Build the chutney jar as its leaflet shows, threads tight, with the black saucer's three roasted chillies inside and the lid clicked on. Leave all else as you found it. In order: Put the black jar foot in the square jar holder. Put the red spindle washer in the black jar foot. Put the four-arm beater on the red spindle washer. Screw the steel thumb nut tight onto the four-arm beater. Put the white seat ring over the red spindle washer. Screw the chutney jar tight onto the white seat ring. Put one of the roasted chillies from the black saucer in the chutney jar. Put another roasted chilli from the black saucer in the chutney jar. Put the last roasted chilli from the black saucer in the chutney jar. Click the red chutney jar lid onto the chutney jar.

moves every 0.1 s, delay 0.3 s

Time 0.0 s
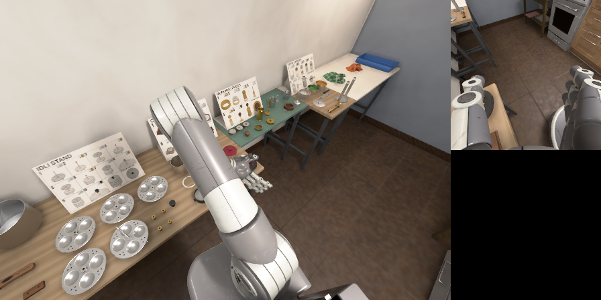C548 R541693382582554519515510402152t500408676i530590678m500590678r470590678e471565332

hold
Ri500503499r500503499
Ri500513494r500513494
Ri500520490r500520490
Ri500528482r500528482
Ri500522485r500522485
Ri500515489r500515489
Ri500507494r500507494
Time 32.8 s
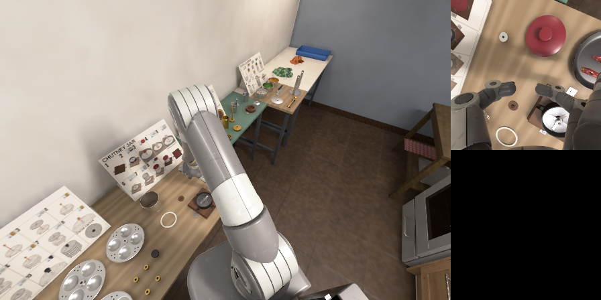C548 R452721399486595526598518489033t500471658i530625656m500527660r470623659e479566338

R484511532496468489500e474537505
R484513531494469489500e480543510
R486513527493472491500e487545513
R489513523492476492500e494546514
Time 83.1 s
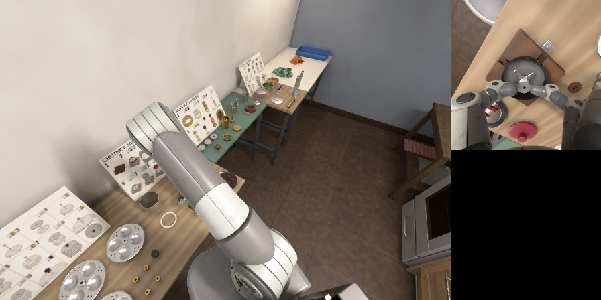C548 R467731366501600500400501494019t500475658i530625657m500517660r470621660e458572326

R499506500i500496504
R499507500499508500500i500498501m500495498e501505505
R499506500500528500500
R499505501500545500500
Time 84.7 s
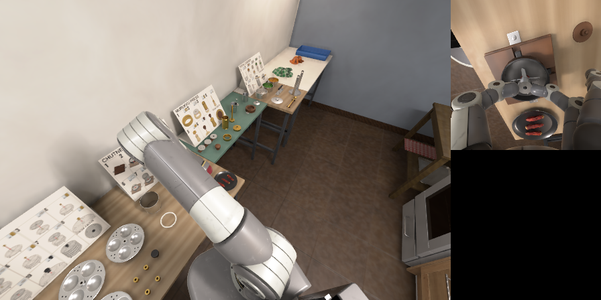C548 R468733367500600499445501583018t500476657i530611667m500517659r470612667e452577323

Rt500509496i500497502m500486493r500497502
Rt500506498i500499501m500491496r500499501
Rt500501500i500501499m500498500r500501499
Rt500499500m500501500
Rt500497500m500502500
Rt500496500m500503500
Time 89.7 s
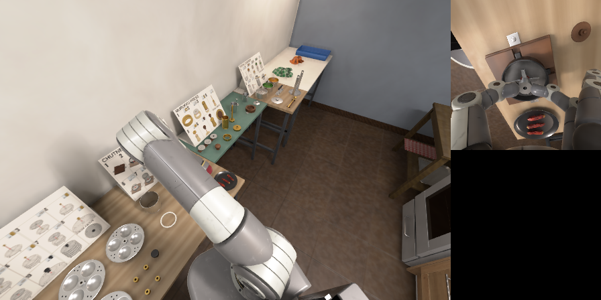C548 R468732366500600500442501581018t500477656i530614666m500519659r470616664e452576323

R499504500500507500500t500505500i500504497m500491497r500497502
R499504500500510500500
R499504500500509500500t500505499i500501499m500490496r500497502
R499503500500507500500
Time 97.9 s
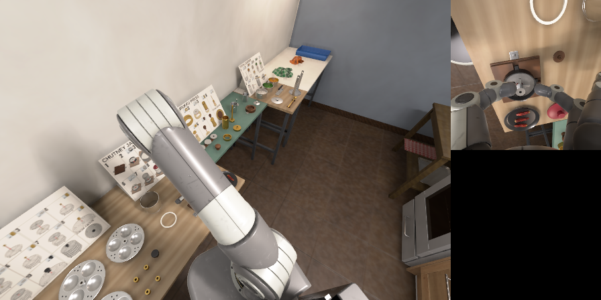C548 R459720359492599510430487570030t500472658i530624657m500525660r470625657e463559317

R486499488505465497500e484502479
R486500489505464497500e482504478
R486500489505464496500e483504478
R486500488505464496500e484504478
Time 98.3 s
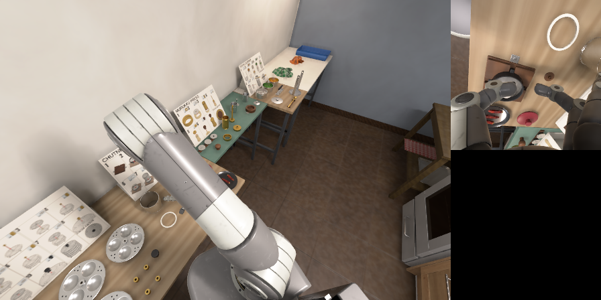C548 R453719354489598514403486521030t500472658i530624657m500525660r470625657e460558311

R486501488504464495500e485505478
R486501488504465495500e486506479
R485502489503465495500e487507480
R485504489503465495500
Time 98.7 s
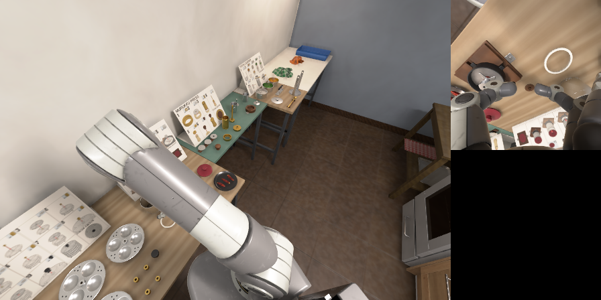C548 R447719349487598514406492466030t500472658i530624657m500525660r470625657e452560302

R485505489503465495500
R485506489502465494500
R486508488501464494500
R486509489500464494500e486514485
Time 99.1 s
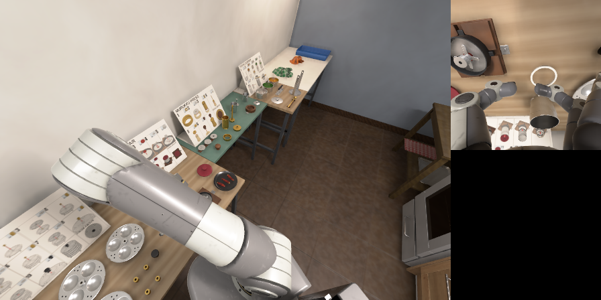C548 R440720343488599512438501422030t500472658i530624657m500525660r470625657e447563293

R485511489499465493500e485516485
R485512489499466493500e487517488
R485514489498466494500e488518491
R487515490497466495500e488519493
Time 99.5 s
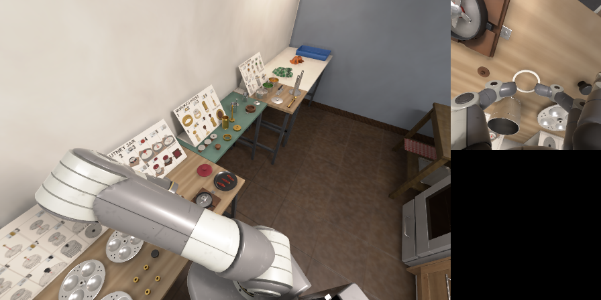C548 R434724338492599507489506401030t500472658i530624657m500525660r470625657e441568287

R490519492497475497500e489520499
R494523495498487498500e490520506
R498518499e494513507
Re498504503
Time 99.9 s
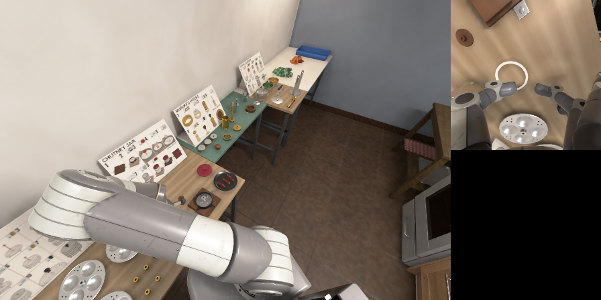C548 R429729334499600501536502407030t500472658i530624657m500525660r470625657e435576282

R501500500500500501500
hold
hold
hold
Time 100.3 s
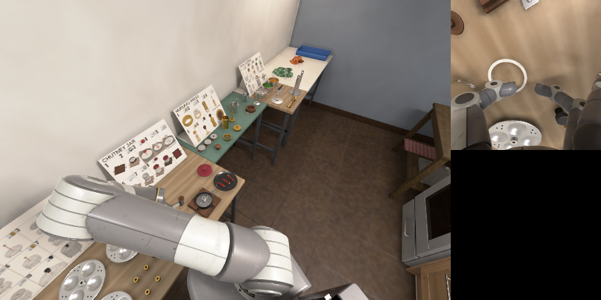C548 R427737333500600500546499411030t500472658i530624657m500525660r470625657e433582284

hold
R500510499t500505500m500495500
R500520499
R500521499m500495500
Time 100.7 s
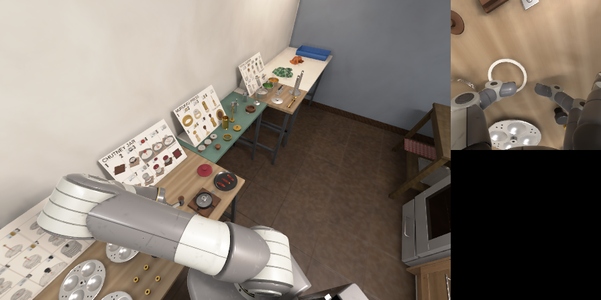C548 R427737333500600500547500412030t500472658i530624657m500525660r470625657e433582284

R499515500t500499500m500499500
R500508500t500502499i500499501m500495498r500497502
Rt500501500i500500499m500499500r500500499
Rt500502499i500499500m500495498r500499501
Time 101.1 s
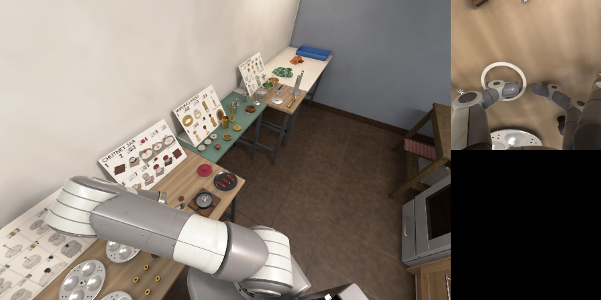C548 R427744332500600499547499412021t500476658i530624657m500520660r470625657e431587286

Rt500505498i500496503m500491496r500496504
Rt500504501i500503497m500497501r500501499
Rt500504501m500498502
Rt500503501m500499503
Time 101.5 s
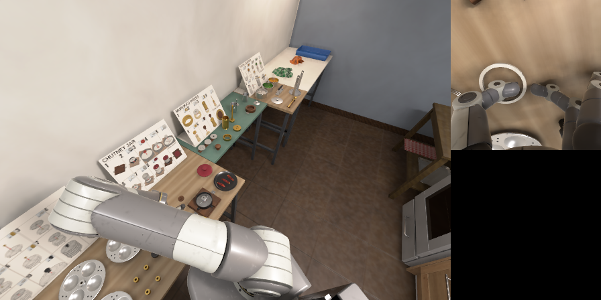C548 R427745332500600500547500411016t500477657i530620661m500517659r470624657e431588288

Rt500504500m500496501
Rt500504500m500495500
Rt500505500m500495500
Rt500504500m500496500
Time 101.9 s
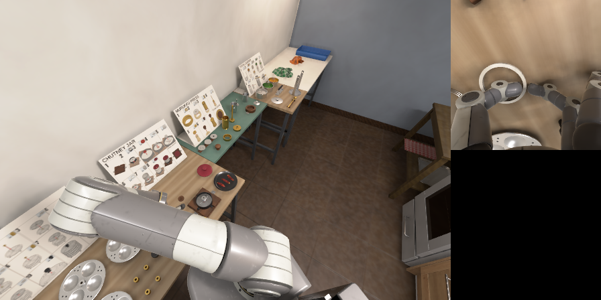C548 R427745333500600499547499412009t500481658i530620661m500514660r470624657e431588287

Rt500504500
Rt500500499m500498499r500500501
Rt500501498i500502498m500495497r500498502
R500498500t500502498i500498502r500494505
R501485501501499500500i500496503m500495497r500493506
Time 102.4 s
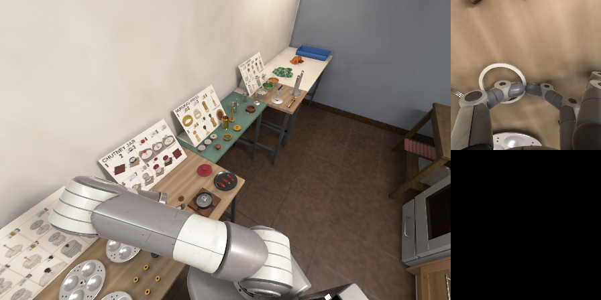C548 R427745333500600500547500411000t500486658i530620661m500509660r470624657e431588287

R504473503501498501500i500495504r500492506
R511474507503494503500t500504498i500495504m500495498r500492506e515471506
R517481511505489504500i500492505r500492506e517474516
R520485513506487503500i500494504r500492505e514480512
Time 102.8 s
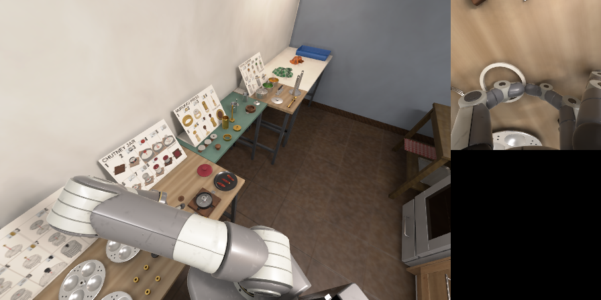C548 R427744332500600500547500412000t500485658i530618663m500507660r470621660e431586286

R522485513506486503500i500495503r500492505e507487500
R527484516506483502500i500493504r500492505e498498486
R532484521507479501500i500493504r500492505e491508477
R536484525507476499500i500493504r500492505e491511483
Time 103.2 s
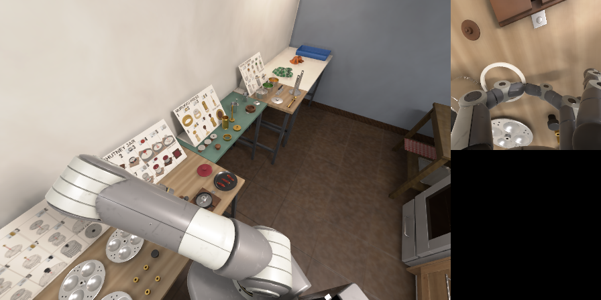C548 R432734336495600505557507418000t500485658i530610668m500507660r470612667e438575290

R539483528506474496500i500494503r500492504e494509495
R541484529503473490500e496508504
R542486530501472485500e495511506
R538490528497474480500i500497501r500498501e488526500
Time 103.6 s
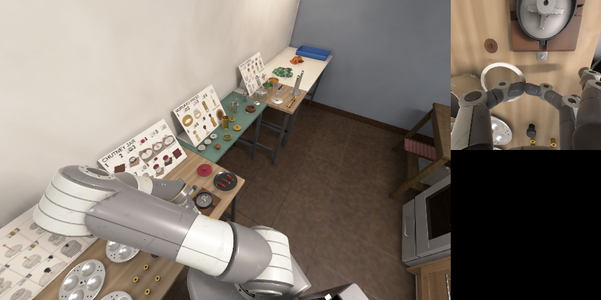C548 R445727344490599513577516438000t500485658i530603672m500507660r470602673e436576284

R533494525493477476500e483538496
R528497523491481475500i500497501e483544499
R526501521490484475500
R519508515492489481500
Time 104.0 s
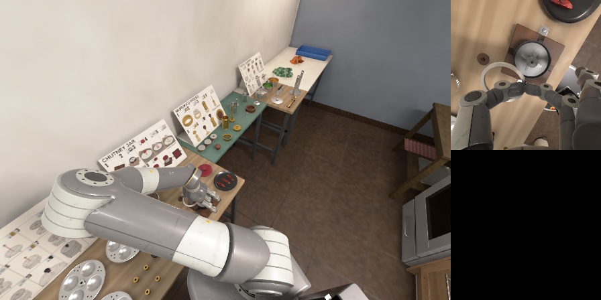C548 R465720358504599512598498481000t500485658i530598675m500507660r470596676e432582285

R509516507496495491500
R503515502499498497500
R501508500
hold
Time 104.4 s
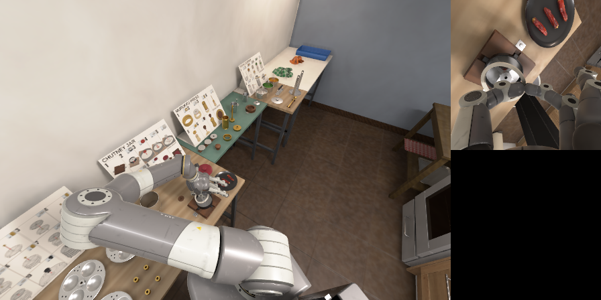C548 R476720367535594504593465507000t500485658i530595676m500507660r470595676e427600286

hold
hold
R500501500499501503500
R500501500497501506500
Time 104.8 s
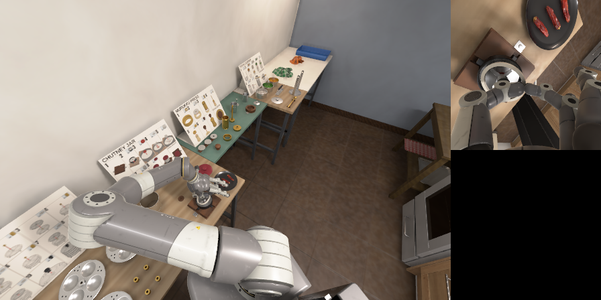C548 R477724367538593503592462510000t500485658i530595676m500507660r470595676e426604288

R500502500497500507500
R500504500498500505500
R499506499
R500507500
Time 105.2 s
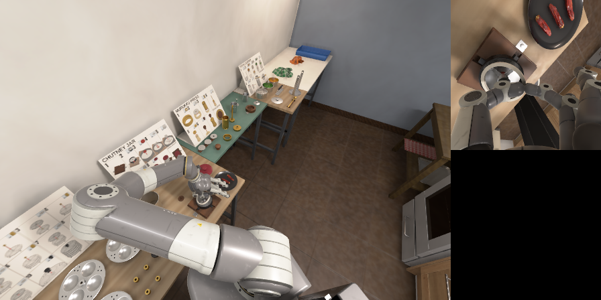C548 R477724367532595501594468510000t500485658i530595676m500507660r470595676e427602291

hold
R500501500
hold
hold
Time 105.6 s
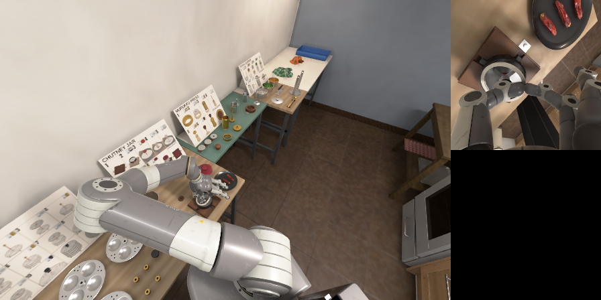C548 R477727367530595500595470510000t500485658i530595676m500507660r470595676e428601294

Rt500503498m500496498
Rt500501499m500499499
Rt500499500m500501500
Rt500498500m500502500
Rt500496500m500504500
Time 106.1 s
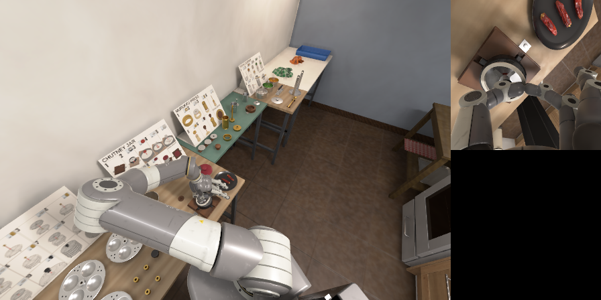C548 R477727367530596500595471510000t500485658i530595676m500507660r470595676e428601294

Rt500494500i500512494m500509500r500512494
Rt500497500i500517491r500517491
Rt500498500i500517490r500517490
Ri500516489r500514490
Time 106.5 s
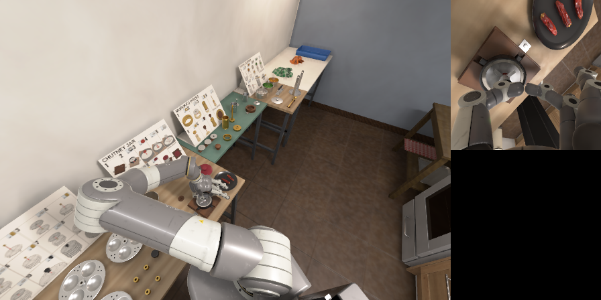C548 R477727367530596500595471510002t500484658i530595676m500509660r470595676e428601294

Ri500513490r500512491
R500499500i500510492m500501500r500511491
R500491500i500506495
R500482500r500503497
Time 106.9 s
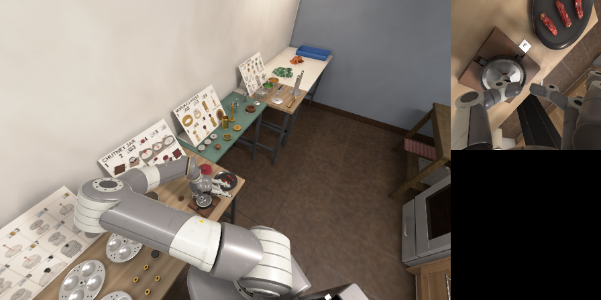C548 R477727367530596500595471510013t500480658i530614666m500517660r470613666e428601294

R501480500r500504496
R501483500
R500490500
hold
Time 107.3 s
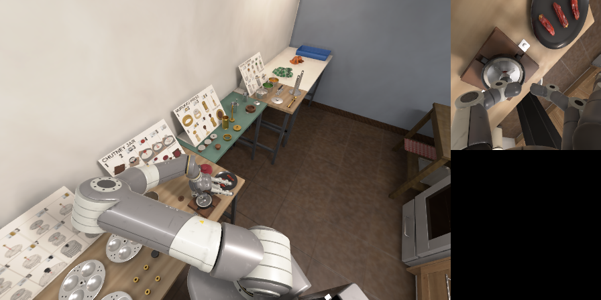C548 R477723367529596500595471510014t500480658i530624657m500517660r470621661e429598293

hold
hold
R492490499502496505500t500492500m500509500
R482482498504492511500t500484500m500517500e508470489
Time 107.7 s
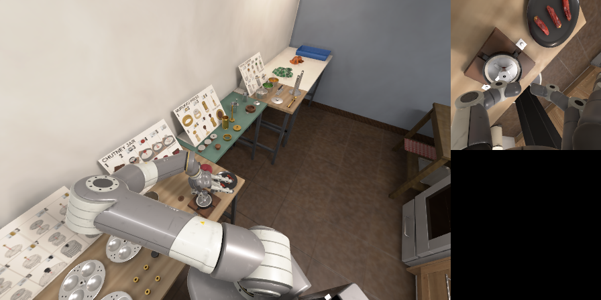C548 R477718367530596500595471510014t500480658i530625657m500518660r470621660e429595292

R474483496506488515500t500481507m500524513e512463488
R468489495508486518500t500476517m500524518e515462491
R463491495509484518500t500472517m500527515e513470489
R457491496510481517500t500470511m500526507e506483482
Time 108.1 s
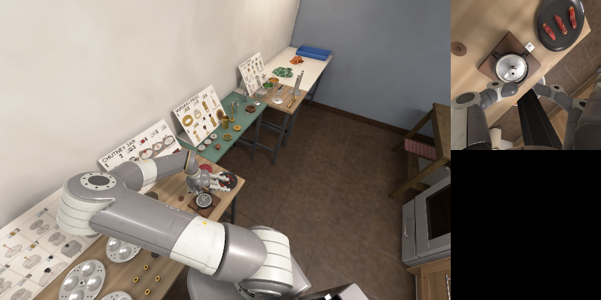C548 R471714367519598506597481517034t500471658i530625657m500528660r470621660e431588289

R450493495509480514500t500477504m500519502e501492480
R448495495507480508500m500511500
R446497496505479504500
R446499496503479500500t500498499
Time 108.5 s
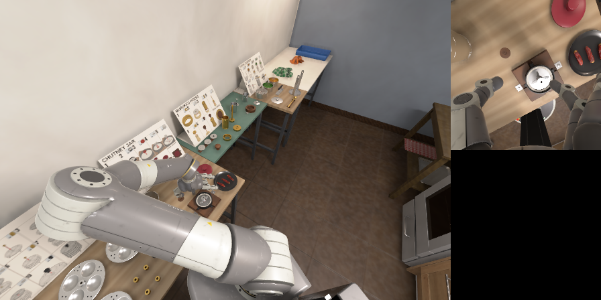C548 R453710365490597520591501541098t500440676i530625657m500561679r470621660e435576283

R446500496501480497500
R446502497498481493500e491516491
R446503497495481490500e489522497
R449505498492482488500e489526507
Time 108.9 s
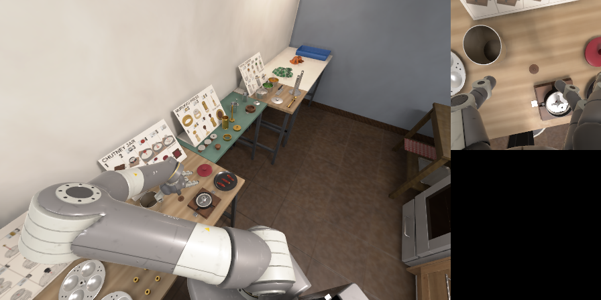C548 R429709363480596521574500568115t500430676i530625657m500568678r470621660e434577276

R454507499491484488500e490528516
R466510499492487490500e491528519
R477512499494491493500e494522518
R488509499496495497500e498511512
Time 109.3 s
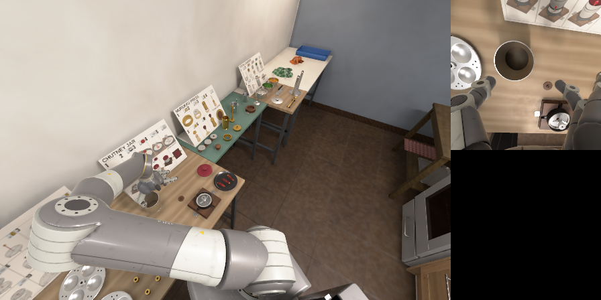C548 R406710362492599508551497586115t500430676i530625657m500568678r470621660e430586275

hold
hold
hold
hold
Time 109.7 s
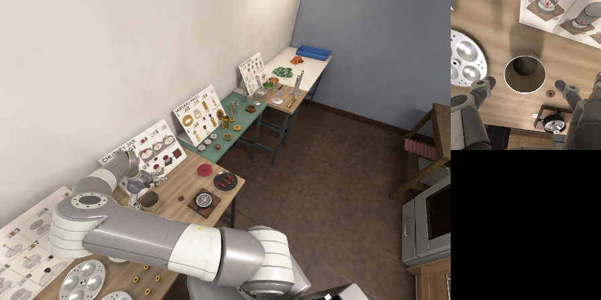C548 R398715361501600500541500591115t500430676i530625657m500568678r470621660e427595281

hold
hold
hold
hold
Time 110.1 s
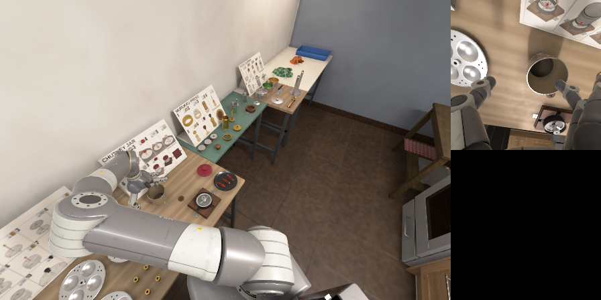C548 R398714361500600500541500591115t500430676i530625657m500568678r470621660e427595281

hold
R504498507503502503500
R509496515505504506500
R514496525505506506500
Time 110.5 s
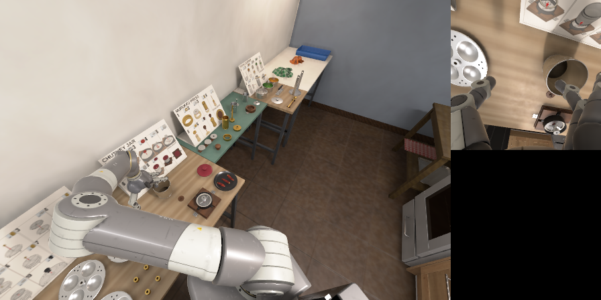C548 R398714361500600500541500591115t500430676i530625657m500568678r470621660e427595281

R517498533503507505500
R518500536500508500500
R516502533496508496500
R511503525495506495500
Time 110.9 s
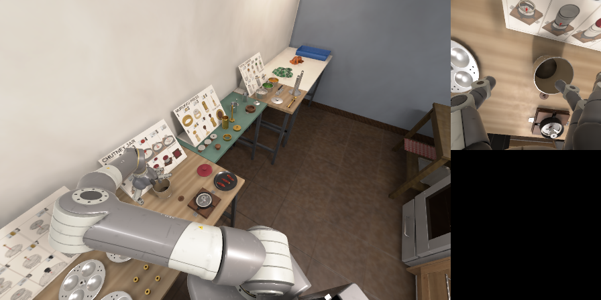C548 R402713370493600506547498588115t500430676i530625657m500568678r470621660e428593283

R507503517496503495500
R503501508498501497500
R501500502
hold
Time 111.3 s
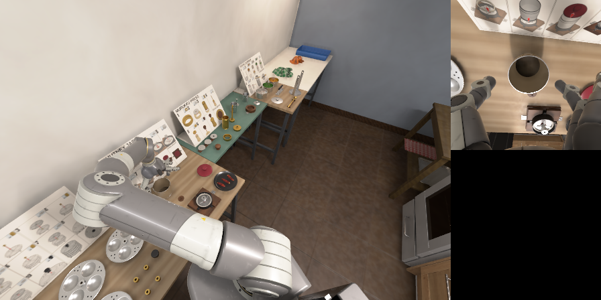C548 R408714382498600501556500583115t500430676i530625657m500568678r470621660e430597296

hold
R500508500
R500516499
R500520499
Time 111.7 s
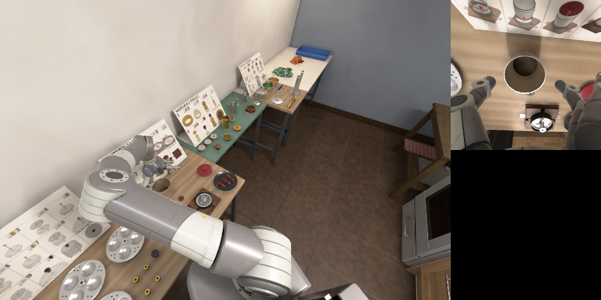C548 R408714383500600500556500583115t500430676i530625657m500568678r470621660e430599299

R500519500
R501518500
R501516500
R500509500
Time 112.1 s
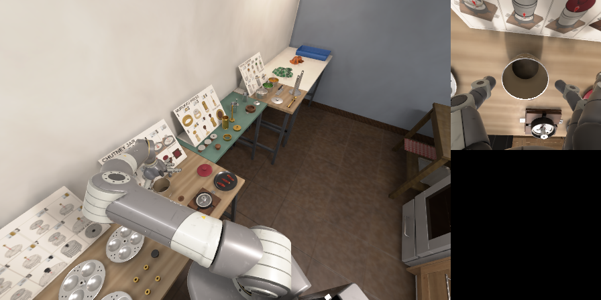C548 R408720383500600500556500583115t500430676i530625657m500568678r470621660e430602300

hold
hold
Rt500506500m500496500r500504497
hold
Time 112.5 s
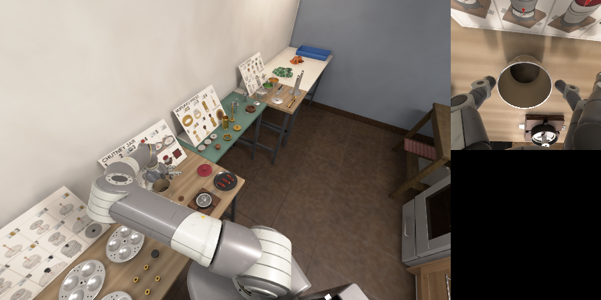C548 R408726383500600500556500583115t500430676i530625657m500568678r470621660e429606301

Rm500495500
Rm500495500
Rm500495500
Rt500502500m500495500
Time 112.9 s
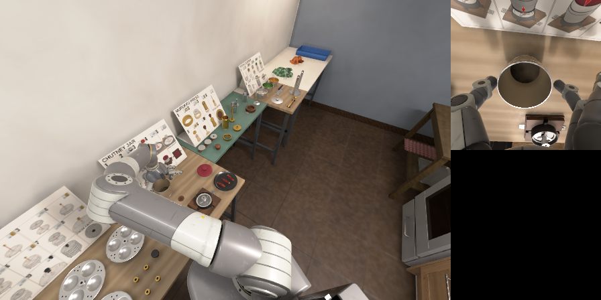C548 R408726383500600500556500583109t500433676i530625657m500566678r470623658e429606301

Rt500503500m500495500
Rt500504500m500495500
Rt500504500m500495500
Rt500504500m500495500
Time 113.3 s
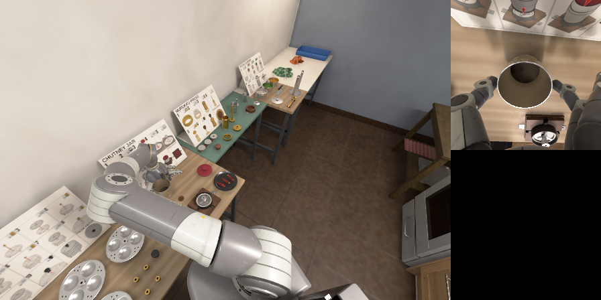C548 R408726383500600500556500583101t500435676i530625657m500560678r470625657e429606301

Rt500504500m500495500
Rt500502501
Rt500507500i500496504m500487499r500495504
Rt500513500i500493506m500478498r500493506
R500498500t500515500i500493506m500476498r500493506
R500486499t500517499i500492506m500475497r500492506e499494493
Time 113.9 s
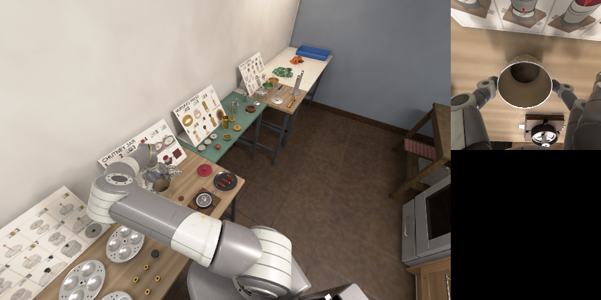C548 R408726383500600500556500583093t500439676i530624657m500555678r470624657e429606301

R503473496501501501500t500518499i500492506r500492506e500482488
R510472486504501504500i500492506r500492506e500470476
R519478475506502507500i500492505r500492505e501464465
R524482468508502509500i500492505m500475497r500492505
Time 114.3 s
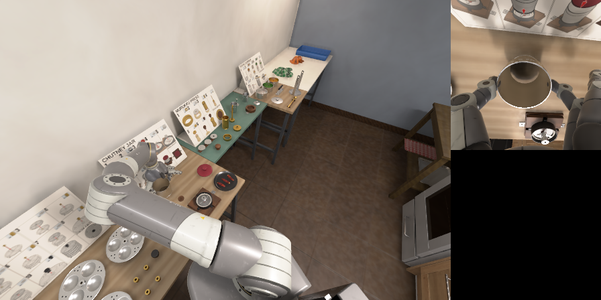C548 R409723382500600500556500583090t500440676i530616664m500553678r470615665e429605300

R529484466509503509500i500494504r500493504
R536486467507503507500i500493504r500492504
R542487471505503505500e511470476
R545488478503504502500i500498501r500494503
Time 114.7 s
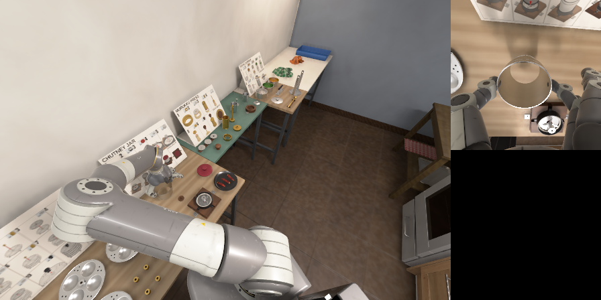C548 R417713372488599511559498581089t500440676i530606671m500553678r470606671e430589286

R548489484500504499500i500498501r500495502
R550491492497504497500
R550494501494504495500
R549496510491504492500
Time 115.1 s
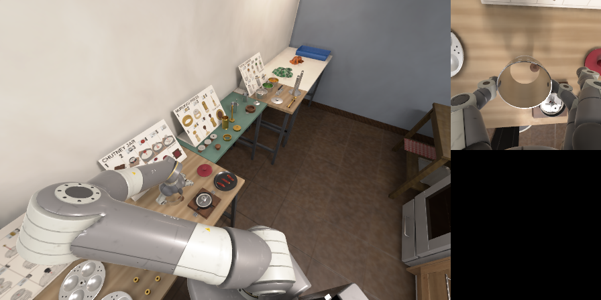C548 R432708361482597519563497578089t500440676i530601674m500553678r470599674e435576275

R548498517489503490500e499511535
R542503519489502491500i500498501r500499500e497518537
R530511514492502493500
R517517509495502495500
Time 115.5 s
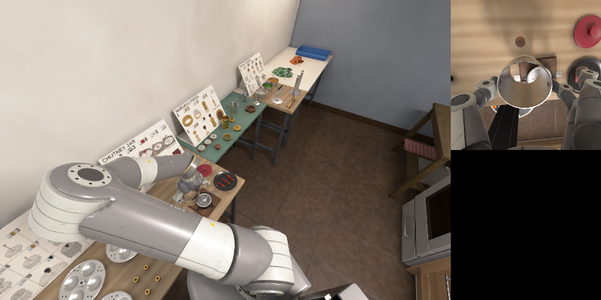C548 R457705361491599510567498574089t500441676i530600675m500553678r470595676e438572282

R507519504
R502516501
hold
R500501500
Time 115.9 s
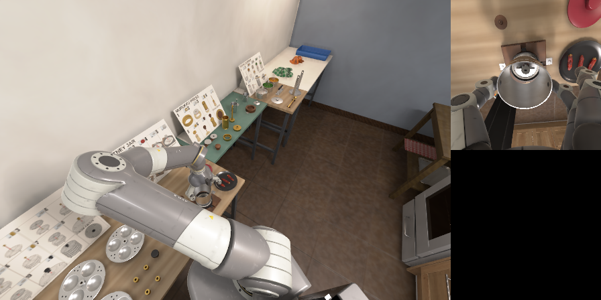C548 R468710366500600500569500572089t500440676i530598675m500553678r470594676e436579295

hold
hold
R500501500
R500503501
R500504501
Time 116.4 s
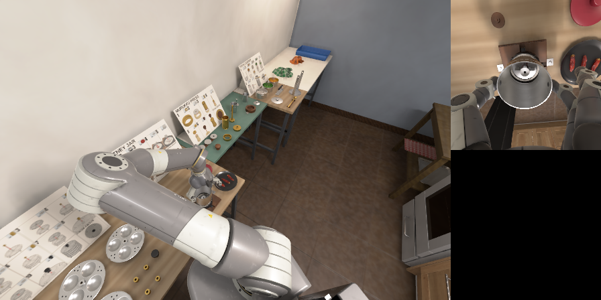C548 R469714367501600500569500572089t500440676i530598675m500553678r470594676e436582297

R500504500
R500504500
R500504500
hold
